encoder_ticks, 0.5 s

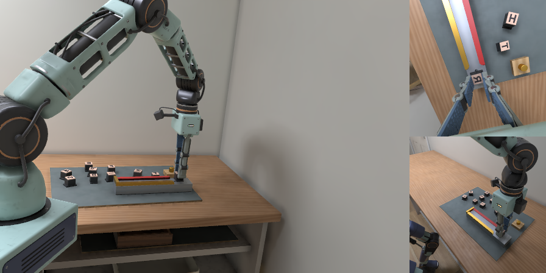R joints 31 43 20 85 -17 56 -131, 569 -175 72, 0 -1 -100, 82 57 -1, 22. Torso joints 346. Camera -541 -471 482, 95 20 -25, 23 -96 12
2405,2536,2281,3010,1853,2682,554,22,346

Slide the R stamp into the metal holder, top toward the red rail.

2395,2509,2282,3074,1853,2645,581,12,346
